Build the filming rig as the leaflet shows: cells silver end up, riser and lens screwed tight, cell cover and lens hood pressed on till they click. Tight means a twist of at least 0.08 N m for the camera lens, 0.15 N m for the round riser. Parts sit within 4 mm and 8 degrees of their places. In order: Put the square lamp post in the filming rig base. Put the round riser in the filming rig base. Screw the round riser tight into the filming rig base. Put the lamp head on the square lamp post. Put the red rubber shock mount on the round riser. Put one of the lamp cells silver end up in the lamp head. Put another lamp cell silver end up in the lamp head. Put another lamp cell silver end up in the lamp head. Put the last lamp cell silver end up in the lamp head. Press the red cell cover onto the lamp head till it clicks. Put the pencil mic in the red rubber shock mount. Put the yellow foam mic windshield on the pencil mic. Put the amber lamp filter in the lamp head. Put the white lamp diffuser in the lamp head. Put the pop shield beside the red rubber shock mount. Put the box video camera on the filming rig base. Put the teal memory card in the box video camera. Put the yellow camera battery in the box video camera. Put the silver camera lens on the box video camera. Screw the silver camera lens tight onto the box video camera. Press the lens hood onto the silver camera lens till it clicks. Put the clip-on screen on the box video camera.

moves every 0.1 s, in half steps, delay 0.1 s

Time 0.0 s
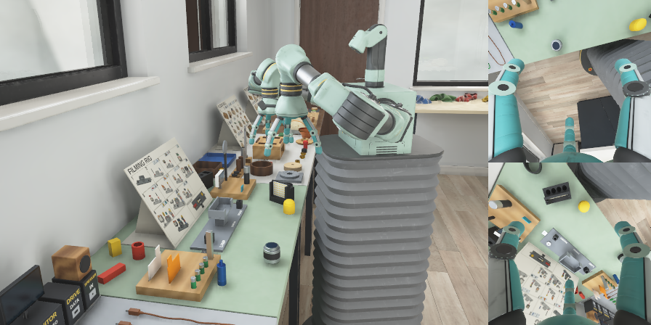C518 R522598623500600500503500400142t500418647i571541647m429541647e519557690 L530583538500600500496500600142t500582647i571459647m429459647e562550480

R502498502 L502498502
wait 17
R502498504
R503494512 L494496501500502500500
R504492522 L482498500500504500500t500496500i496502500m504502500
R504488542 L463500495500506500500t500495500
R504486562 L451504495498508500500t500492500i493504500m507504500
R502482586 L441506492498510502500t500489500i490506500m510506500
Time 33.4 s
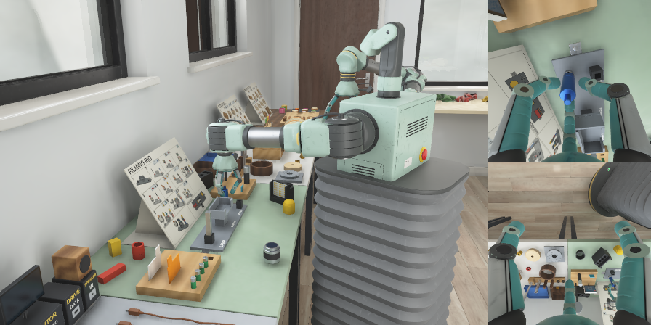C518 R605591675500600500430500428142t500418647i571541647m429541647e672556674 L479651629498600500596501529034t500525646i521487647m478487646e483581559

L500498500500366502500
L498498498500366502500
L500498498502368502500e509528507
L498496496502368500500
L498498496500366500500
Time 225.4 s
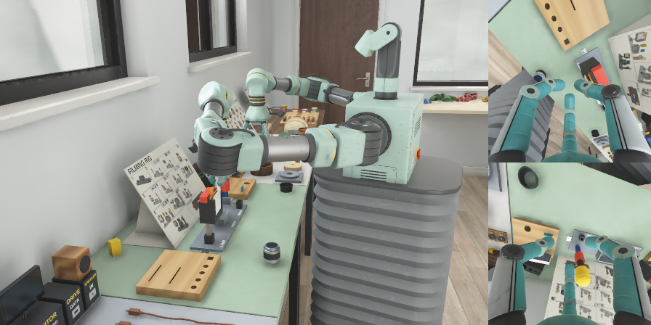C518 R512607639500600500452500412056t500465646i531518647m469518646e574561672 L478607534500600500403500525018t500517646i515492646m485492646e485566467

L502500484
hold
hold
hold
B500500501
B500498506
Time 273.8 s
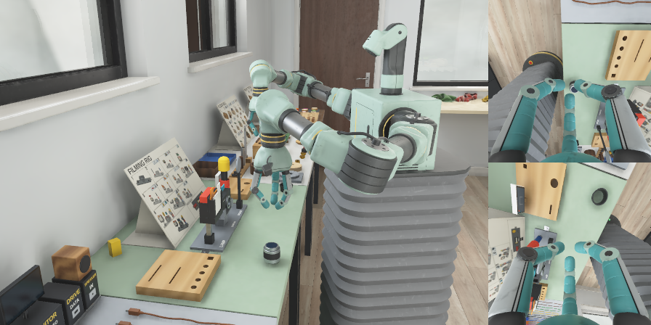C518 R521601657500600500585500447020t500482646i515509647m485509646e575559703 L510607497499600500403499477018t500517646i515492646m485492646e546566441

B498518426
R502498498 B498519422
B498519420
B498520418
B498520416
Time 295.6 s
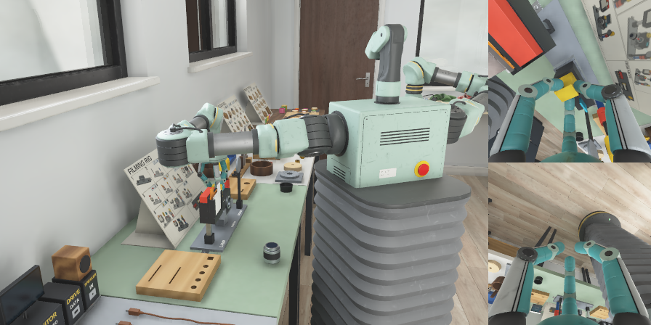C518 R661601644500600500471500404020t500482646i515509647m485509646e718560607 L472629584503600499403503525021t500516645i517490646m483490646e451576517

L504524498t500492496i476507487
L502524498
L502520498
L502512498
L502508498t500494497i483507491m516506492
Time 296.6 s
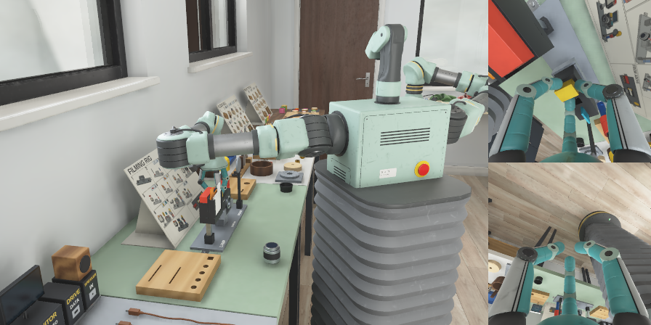C518 R661601644500600500471500404020t500482646i515509647m485509646e718560607 L473636584503600498403503525026t500518645i519489646m481490646e451578517

Lt500510501i508495500m492494501
Lt500509501i509495500m490494501
Lt500507501m490494501
Li502499500m491495501
Li499501500
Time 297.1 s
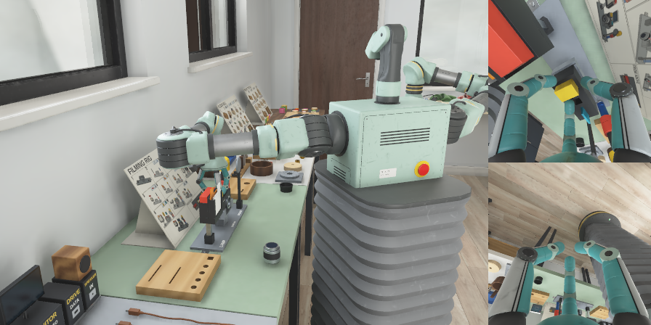C518 R661601644500600500471500404020t500482646i515509647m485509646e718560607 L473636584503600498403504525046t500529646i528484646m472484646e451578517

Lt500501500m495497501
Lm497498502
hold
Lm498499502
hold
L500496498m499499501
L500486498m499500501
L500468498
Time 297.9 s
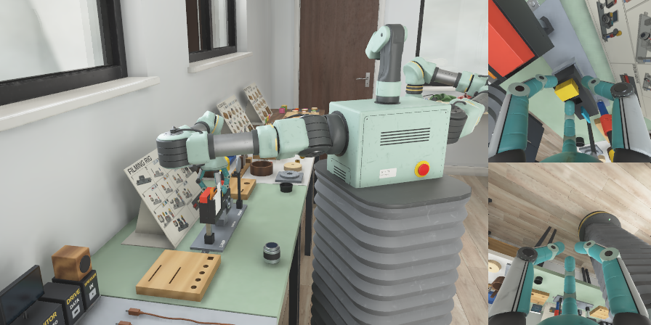C518 R661601644500600500471500404020t500482646i515509647m485509646e718560607 L473635584503600498403504525047t500530646i526485646m470483647e451577517

L500448500500500502500m503502500
L504426504m504502499
L511408507500500502500e497488528
L519406514502500502500e498486542
L528420519502500504500
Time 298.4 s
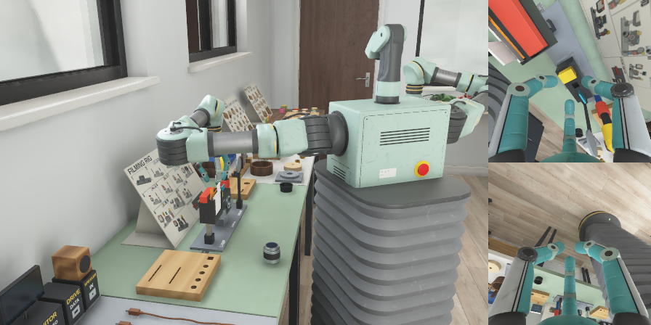C518 R661601644500600500471500404020t500482646i515509647m485509646e718560607 L474618585502600499403502525045t500530646i526485646m473485647e451575521

L532446521
L528470519
L519486512500500502500
hold
L504498498
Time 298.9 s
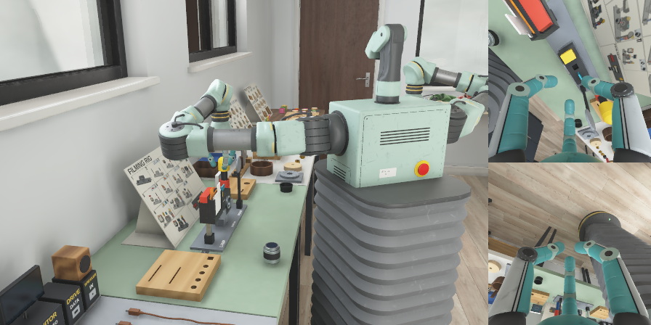C518 R661601645500600500471500404020t500482646i515509647m485509646e718560607 L479611590500600499403500525045t500530646i526485646m473485647e451574529

hold
hold
B500500501
B501495506
B503487516
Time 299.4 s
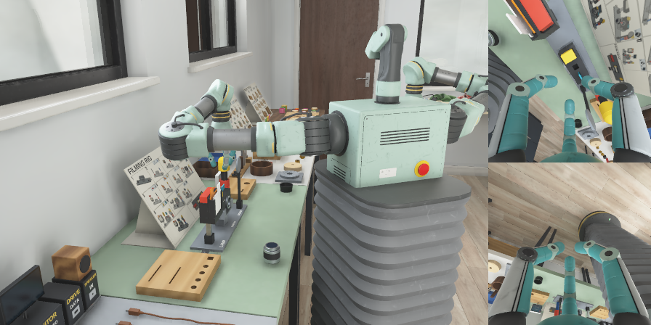C518 R660601645500600500471500404020t500482646i515509647m485509646e718560608 L479611589500600499403500525045t500530646i526485646m473485647e452574529

B506477528
B508468539
B511459550
B513452559
B515447566
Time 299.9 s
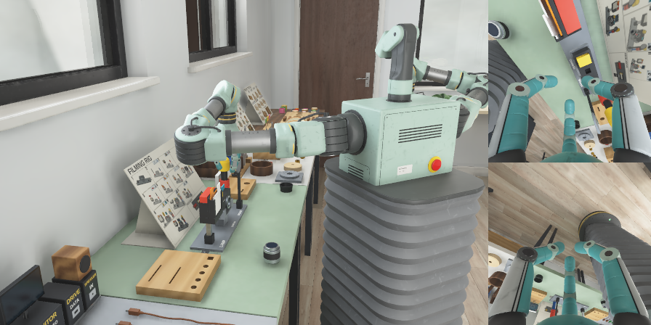C518 R658601663500600500486500401020t500482646i515509647m485509646e721560636 L487611579500600499400500509045t500530646i526485646m473485647e469574516

B517442572
B519439577
B519437579
B519436579
B519436579
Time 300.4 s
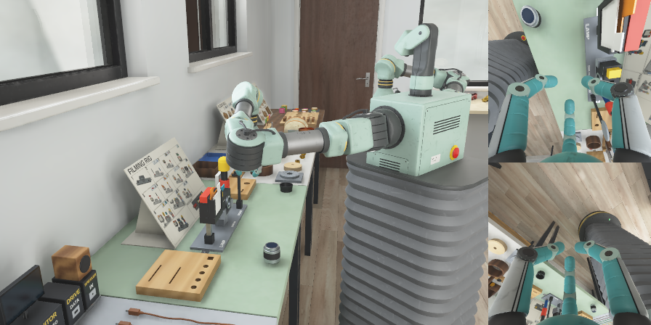C518 R645601694500600500515500401020t500482646i515509647m485509646e713560686 L505611566500600499402500481045t500530646i526485646m473485647e505574500

B519439576
B517443571
B515448564
B513455557
B510462547
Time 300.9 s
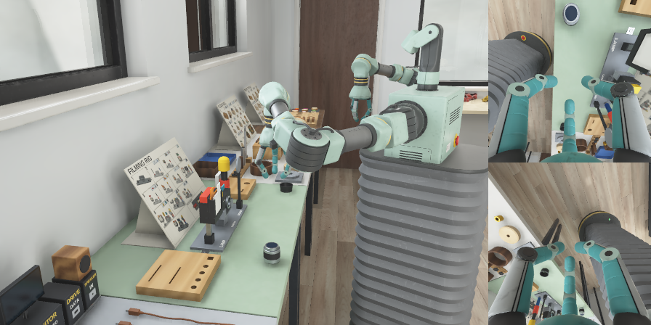C518 R627601719500600500539500408020t500482646i515509647m485509646e694560727 L524611560500600499410500457045t500530646i526485646m473485647e541574495

B508470537
B505479526
B503489514
hold
hold
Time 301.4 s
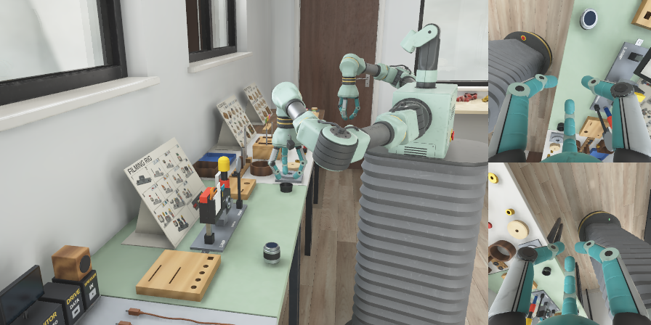C518 R620601726500600500547500412020t500482646i515509647m485509646e686560739 L530611558500600499414500450045t500530646i526485646m473485647e553574495

hold
hold
hold
hold
L499498492500502500500
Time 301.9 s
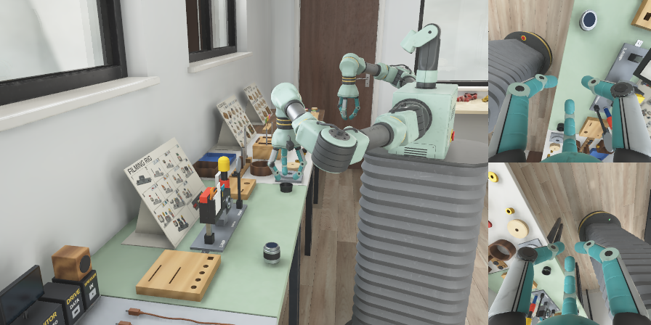C518 R620601725500600500547500412020t500482646i515509647m485509646e687560739 L530611558500600499414500450045t500530646i526485646m473485647e552574495

L492500479500506500500
L484508457500512500500
L474516442500516500500t500504500i504498500m497498500
L467534425500518500500
L460552415500520502500t500504500m497498500
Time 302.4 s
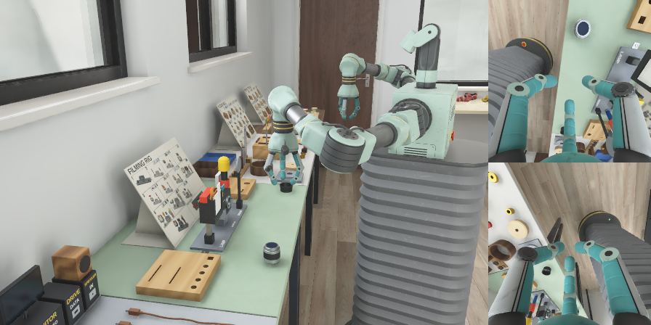C518 R620601725500600500547500412020t500482646i515509647m485509646e687560739 L525614548501600499409500458050t500533646i529484646m471483647e558573489

L462576415500520502500t500508500i507496500m493496500
L465592423500518502500t500504500i503498500m496498500
L472604438500514500500t500508500i507496500m493496500
L480608454500510502500
L487598471500506502500
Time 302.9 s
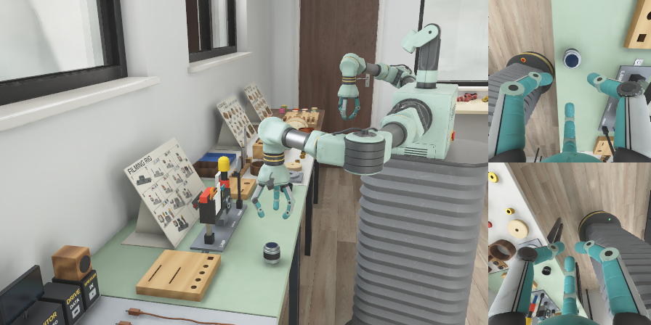C518 R620601725500600500547500412020t500482646i515509647m485509646e687560739 L517636531501600500404500471068t500542647i536479646m464479647e567573482

L494580482500504502500
L499554490
L501534494
L502516498
hold
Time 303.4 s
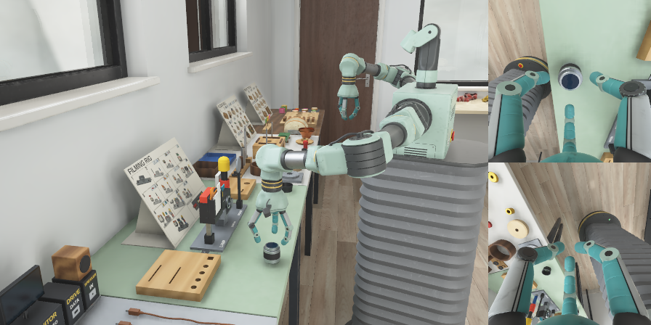C518 R620601725500600500547500412020t500482646i515509647m485509646e686560739 L516650528500600500404500473071t500544646i538479646m462478647e567575482

hold
hold
hold
L502496500
L502496502
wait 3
L500502500502500500500
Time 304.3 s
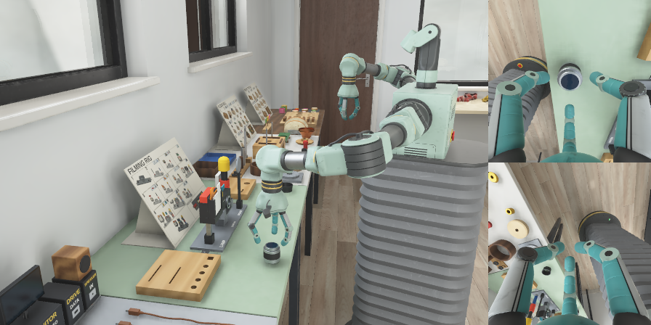C518 R620601725500600500547500412020t500482646i515509647m485509646e687560739 L516650529500600500404500473071t500544646i538479646m462478647e567575482

L500510500
L502524500
L502534502
L502540502
L502538500
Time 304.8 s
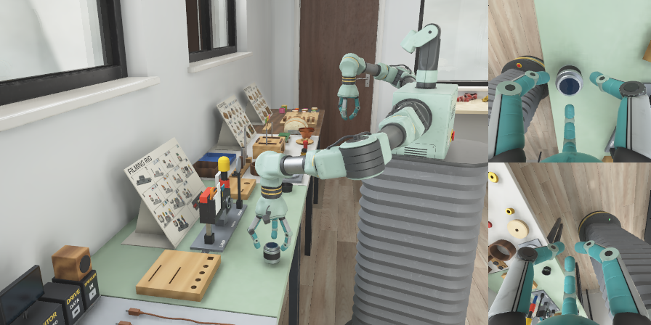C518 R620601725500600500547500412020t500482646i515509647m485509646e687560739 L516656529500600500404500473071t500544646i538479646m462478647e565577483

L502530498
L502520500t500496500i497502500m504502500
L502510500t500495500i496502500
L504504500t500495500m504503500
Lt500495500i496502500m504503500
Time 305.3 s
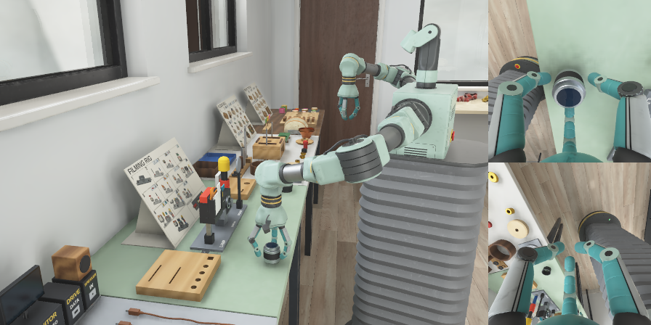C518 R620601725500600500547500412020t500482646i515509647m485509646e687560739 L516661529500600500404500473063t500539647i535480646m466480647e565578484

Lt500495500i496502500m504503500
Lt500495500m505502500
Lt500495500i496502500m505502500
Lt500495500i496502500m505502500
Lt500495500m504503500
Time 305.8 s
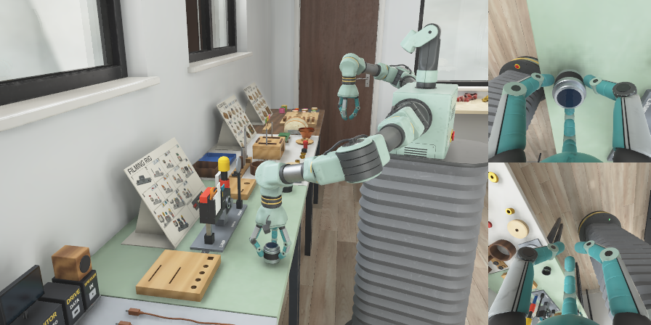C518 R620601725500600500547500412020t500482646i515509647m485509646e687560739 L516661529500600500404500473049t500532647i529483646m472484647e565578484

Lt500501500i497502500m504503500
L502496500t500499500i500501500m501501500
L502492500t500489496i488507496m513507495
L502486500t500478491i476514489m524514487
L502476500t500472487i467519481m532519480
L502468500
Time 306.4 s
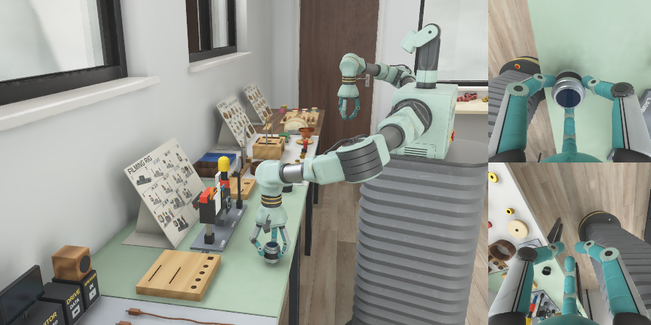C518 R620601725500600500547500412020t500482646i515509647m485509646e687560739 L516660529500600500404500473044t500529646i528484646m476485646e565578484

L502468500
L502476500
L502486500
hold
hold
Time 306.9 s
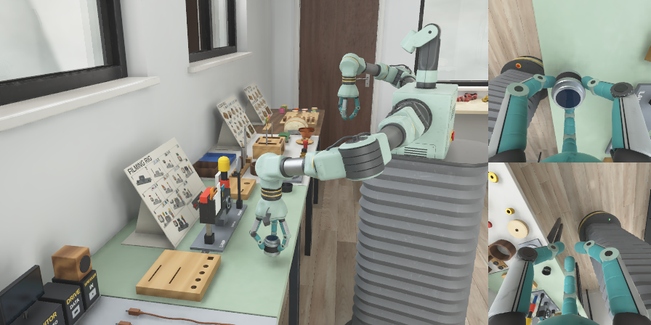C518 R620601725500600500547500412020t500482646i515509647m485509646e687560739 L516655529500600500404500473043t500529646i527483646m476486646e566576483

hold
L499494506506500499500
L494490517514502499500i469520482m531517481
L487486535528502495500
L483484554540502496500
L483486572552500497500
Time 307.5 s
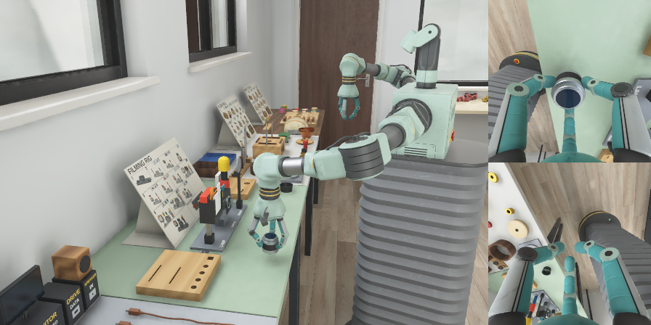C518 R620601725500600500547500412020t500482646i515509647m485509646e687560739 L514654534502599512404505474043t500529646i527484646m476486646e565577483

L484490584560498500500
L489494593565498506500
L491496599565496512500
L492496603562492518500
L490496605558486523500
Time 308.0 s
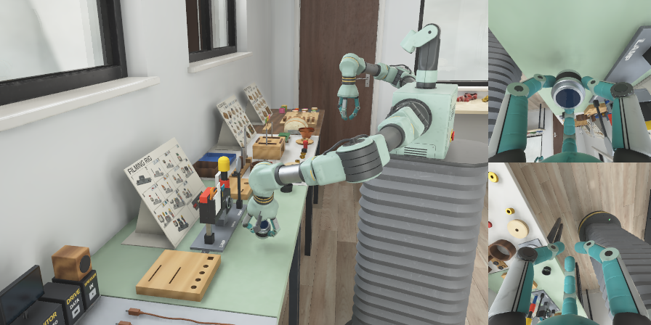C518 R620601725500600500547500412020t500482646i515509647m485509646e687560739 L509652556497582557403513477043t500529646i527484646m476486646e565579484

L487494600551480527500
L484490590543476530500
L484488570533474531500
L487488553527474528500
L490488539521474526500
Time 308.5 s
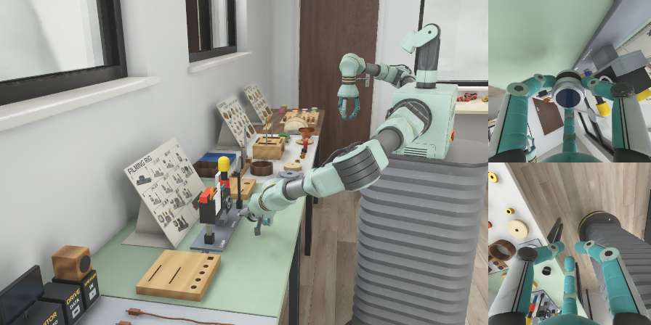C518 R620601725500600500547500412020t500482646i515509647m485509646e687560739 L504650577470554579407501464043t500529646i527484646m476486646e564585485

L491492531514474523500
L494494523510474521500e516558502
L492492521510472521500e520568504
L494494517510466525500e527582508
L492490519511460529500e528596519
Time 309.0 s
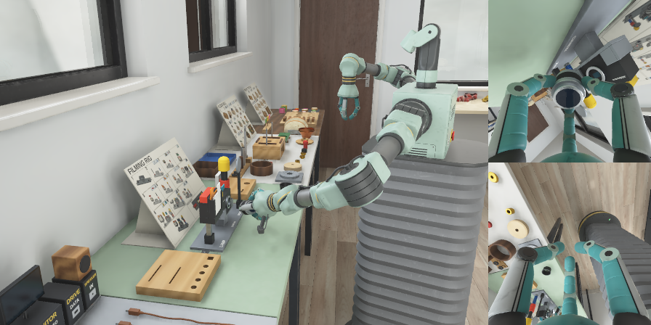C518 R620601725500600500547500412020t500482646i515509647m485509646e687560739 L500649584445538574418489444043t500529646i527484646m476486646e568599486

L492490517511452533500e531612531
L493490515511448533500e537626547
L495494513509446533500i468520481m530518482e544638564
L497494512509446531500
L493496511507448527500
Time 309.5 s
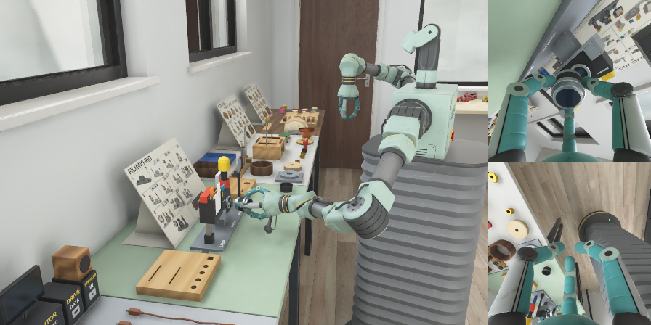C518 R620601725500600500547500412020t500482646i515509647m485509646e686560739 L497647587413515548450477417043t500529646i528484646m476486645e577628497

L493498509506454524500
L493496507503472516500
L494498503
L494496501
L496498498
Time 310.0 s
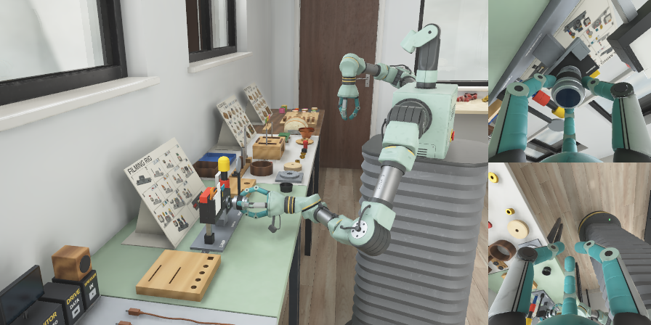C518 R620601725500600500547500412020t500482646i515509647m485509646e686560739 L495646588403501525476474406043t500529646i528484646m476486645e583642509

hold
L500498500
L500496500
hold
hold
hold
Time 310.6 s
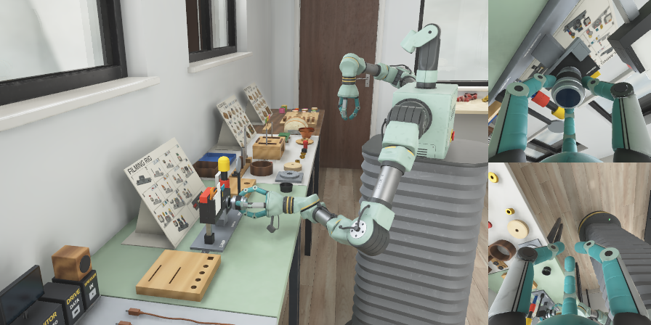C518 R620601725500600500547500412020t500482646i515509647m485509646e687560739 L494646588403501525476474406043t500529646i528484646m476486645e582642510

hold
hold
hold
L500498496
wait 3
L498498498500496500500
L494498499
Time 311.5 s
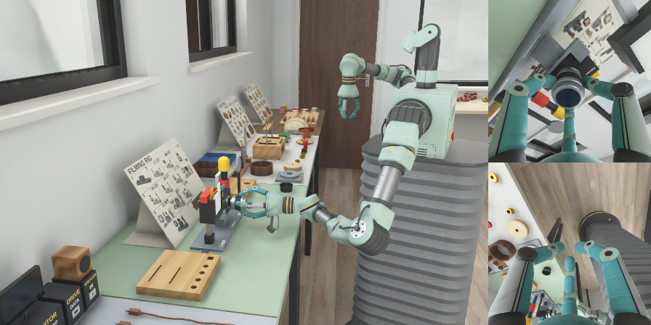C518 R620601725500600500547500412020t500482646i515509647m485509646e687560739 L494646588403501525476474406043t500529646i528484646m476486645e582642510

L494496501500496500500
L496496500
L498496500
L498498498
L496496498
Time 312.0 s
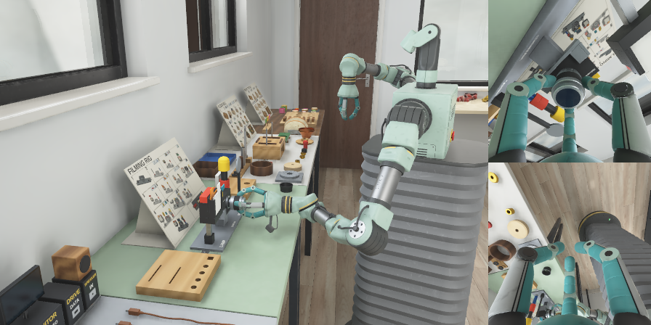C518 R620601725500600500547500412020t500482646i515509647m485509646e687560739 L493646588403501523478474406043t500529646i528484646m476486645e582642511

L496496498m529517483
L496496500
L498498500
hold
L500498498
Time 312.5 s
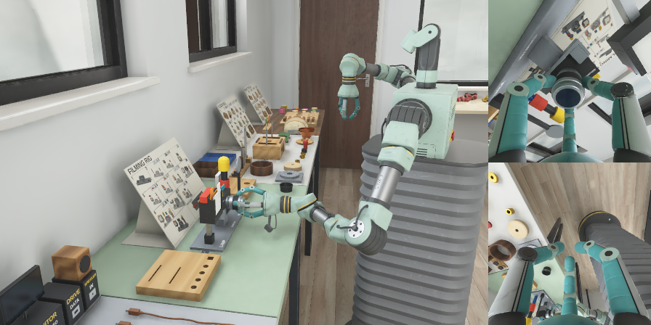C518 R620601725500600500547500412020t500482646i515509647m485509646e687560739 L492646588403501523478474406043t500529646i527484646m476486646e581642512

hold
hold
L500498498
L500498500496502500500
L500498500478502506500
L500498500455500512500
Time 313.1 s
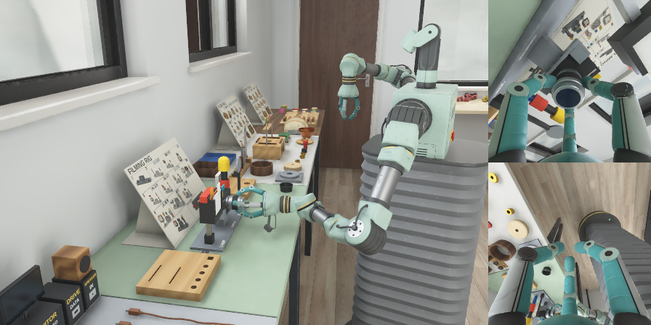C518 R620601725500600500547500412020t500482646i515509647m485509646e687560739 L491646588403501523477469408043t500529646i527484646m476486646e580641511

L500498500425500519500e461472496
L500498502402500525500
L500498502386500531500
L500498500382500531500
L500498500382500531500
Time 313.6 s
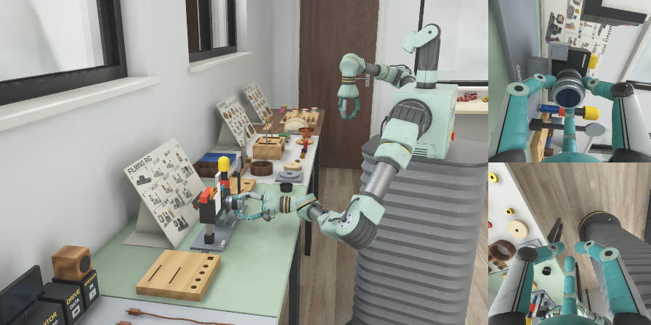C518 R620601725500600500547500412020t500482646i515509647m485509646e686560739 L491647589403500522490410457043t500529646i527484646m476486646e571634510

L500498500384500531500
L500498500384500531500e458464504
L500498500382500531500
L500498500382500531500
L500498500383500533500
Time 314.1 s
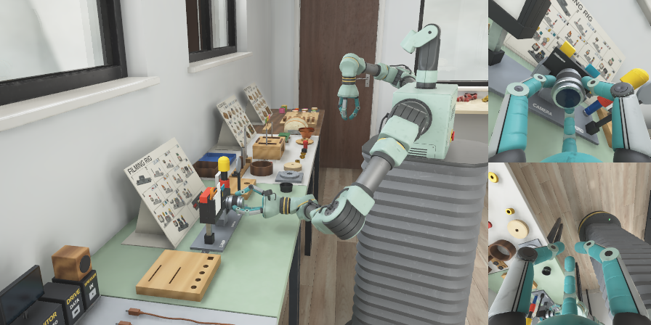C518 R620601725500600500547500412020t500482646i515509647m485509646e686560739 L491647589403499523512414549043t500528646i527484646m476486646e563626510

L500498498383500533500t501475489i468521480
L500498498382500531500
L500496498382500531500
L500496498384500531500
L500496498384500531500e471468511
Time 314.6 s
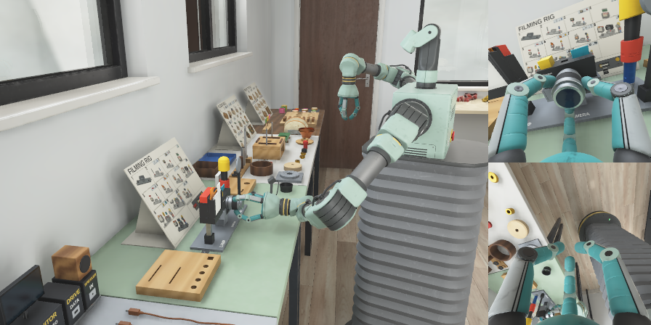C518 R620601725500600500547500412020t500482646i515509647m485509646e687560739 L491648589403498524524496597043t500529646i527484646m476486646e557620510

L500496498386500531500
L500496498404500525500
L500496500428500521500
L502496500459500512500t501474488m530516484
hold
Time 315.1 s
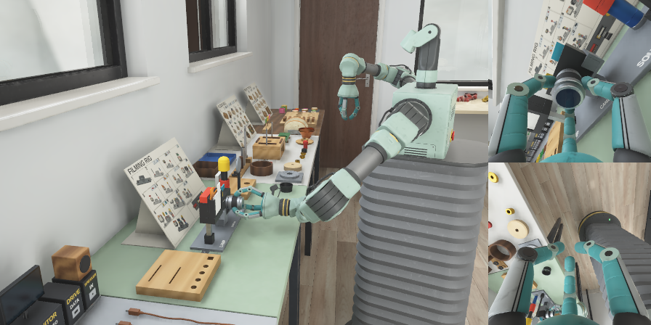C518 R620601725500600500547500412020t500482646i515509647m485509646e687560739 L491648588403498525518563575043t500529646i527484646m476486646e552615512

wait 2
Lt500487495i483512492m516508493
Lt500499500i499500500m501500500
Lt500501500i501499500m499499500
Lt500502500i502499500m498499500
Lt500503500i503499500m498499500
Lt500507500i506497500m494496500
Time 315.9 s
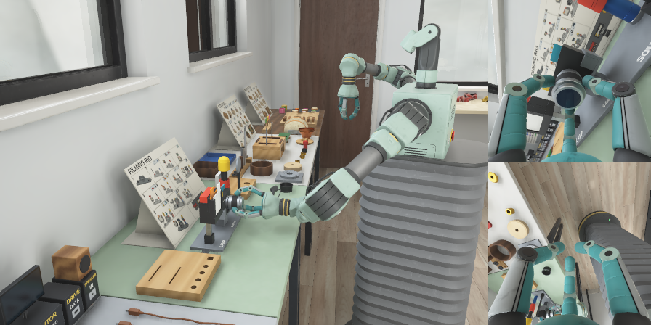C518 R620601725500600500547500412020t500482646i515509647m485509646e687560739 L491647588403498525518564575050t500532646i529482646m472484646e552615512

Lt500507500i504498500m493496500
hold
Lm498499500
hold
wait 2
L502498500512500497500
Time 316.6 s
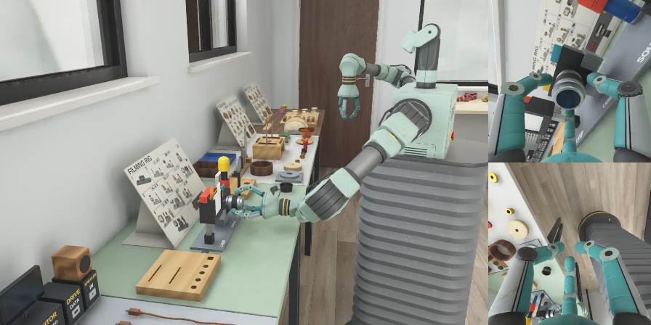C518 R620601725500600500547500412020t500482646i515509647m485509646e687560739 L491647588403498525518564575062t500539646i533480646m466481646e552615512

L502498500533500491500
L502498500565500482500
L502498500596500475500
L502498500616502469500e520526498
L502496500624500468500
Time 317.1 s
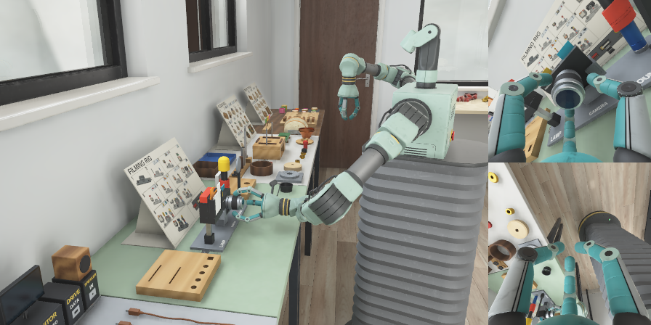C518 R620601725500600500547500412020t500482646i515509647m485509646e687560739 L491648589403498524524511596062t500539646i533480646m466481646e556619511

L502494500625500466500
L502496502627500466500
L502496500628500468500
L502496498626500468500e526530500
L502496498626500468500
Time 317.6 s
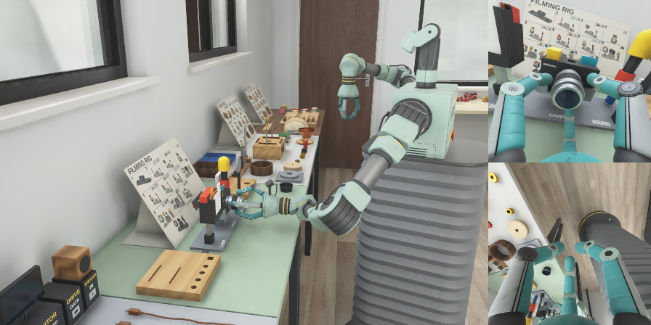C518 R620601725500600500547500412020t500482646i515509647m485509646e687560739 L491647589403499523514418555062t500539646i533480646m466481646e562626510

L502494498625500466500
L502496498625500466500
L502494498625500466500
L500496498626500468500e537536505
L502496496628500468500
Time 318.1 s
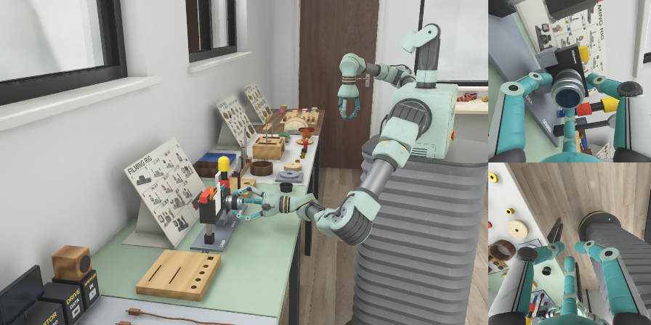C518 R620601725500600500547500412020t500482646i515509647m485509646e687560739 L491646589403501523490410457062t500539646i533480646m466481646e571634510

L502498496627500466500
L502498496625500466500
L502498496614500469500e544536514
L502498496590500477500
L502496496561500486500t500496500i497502500m504502500
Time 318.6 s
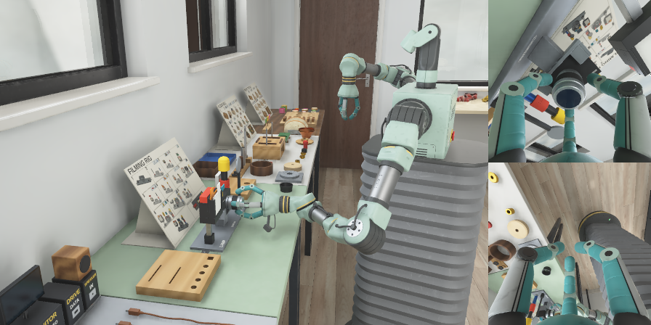C518 R620601725500600500547500412020t500482646i515509647m485509646e687560739 L491646588403502524476487404062t500539646i533480646m466481646e581643512

L502498498529500493500
L500498498510500497500t500496500m504502500
Lt500496500i497502500m504502500
Lt500496500i497502500m504502500
Lt500496500i497502500m504502500
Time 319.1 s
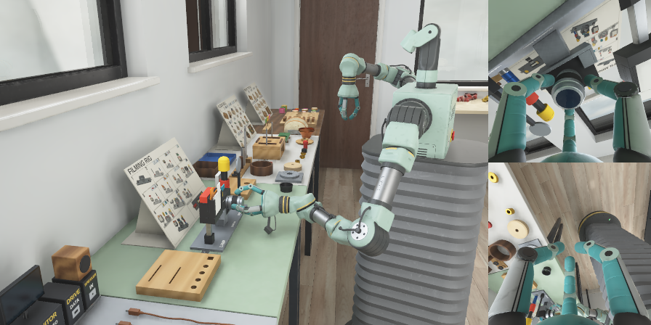C518 R620601725500600500547500412020t500482646i515509647m485509646e687560739 L491647588403502524476500403050t500533646i529483646m472484646e583644513

Lt500496500i500500501m503502500
L502496498t500496500i501499500m503502500
Lt500496499i493504498m506504498
Lt500486495i480512492m518511492
Lt500477490i469518484m529517484
Lt500475488i467519481m531518481
L502498498488500503500i468519482
L502498500467500509500m530517482
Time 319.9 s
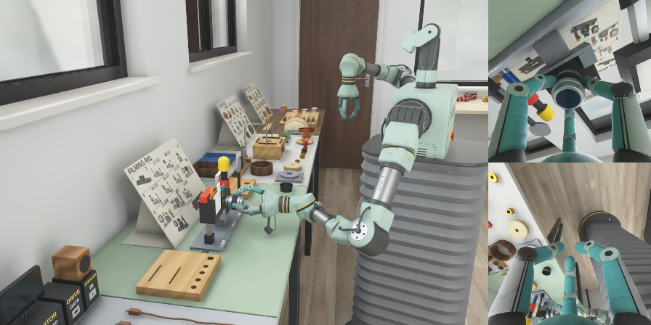C518 R620601725500600500547500412020t500482646i515509647m485509646e687560739 L491646588403502524476498403043t500528646i527484646m476486646e583644513

L502496500435500518500
L502496500404500527500i469519482
L502496500384500531500e447458489
L502498502377500534500
L502498502375500534500
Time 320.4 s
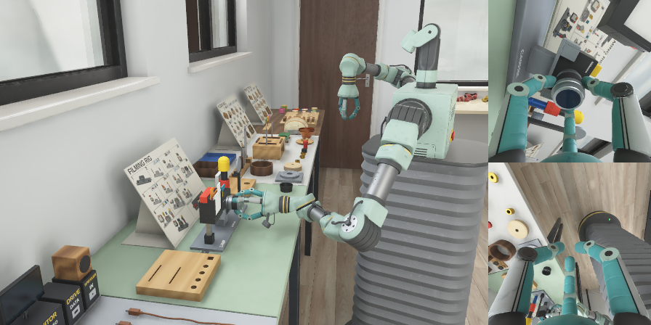C518 R620601725500600500547500411020t500482646i515509647m485509646e687560739 L491646589403501523484428432043t500528646i527484646m476486646e574636510

L502498500375500534500
L502498500375500534500
L502498500375500534500e456464504
L502498500375500534500
L502498500375500534500
